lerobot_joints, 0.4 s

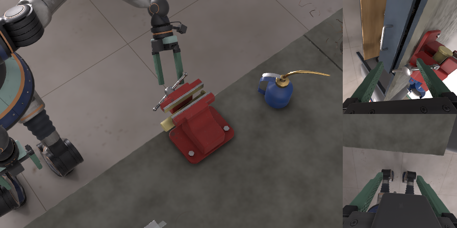R joints 115 9 -90 82 -66 97 -106, 411 10 999, 0 0 -100, 0 -100 0, 80. L joints 116 124 -116 99 120 -56 -113, 341 529 836, 71 -35 -61, 70 37 61, 78. Torso joints 236. Camera 1016 77 2232, -37 25 -90, 60 80 -3
{"right_j1.pos": 114.9, "right_j2.pos": 8.9, "right_j3.pos": -90.4, "right_j4.pos": 81.9, "right_j5.pos": -66.0, "right_j6.pos": 96.6, "right_j7.pos": -105.6, "right_grip.pos": 100, "left_j1.pos": 115.8, "left_j2.pos": 123.9, "left_j3.pos": -116.2, "left_j4.pos": 99.2, "left_j5.pos": 120.0, "left_j6.pos": -56.0, "left_j7.pos": -112.7, "left_grip.pos": 98, "t1.pos": 235.9}

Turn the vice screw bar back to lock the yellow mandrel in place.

{"right_j1.pos": 114.9, "right_j2.pos": 9.1, "right_j3.pos": -90.4, "right_j4.pos": 82.3, "right_j5.pos": -66.1, "right_j6.pos": 96.5, "right_j7.pos": -105.5, "right_grip.pos": 100, "left_j1.pos": 110.1, "left_j2.pos": 127.7, "left_j3.pos": -113.2, "left_j4.pos": 119.9, "left_j5.pos": 110.4, "left_j6.pos": -46.1, "left_j7.pos": -95.7, "left_grip.pos": 100, "t1.pos": 236.7}
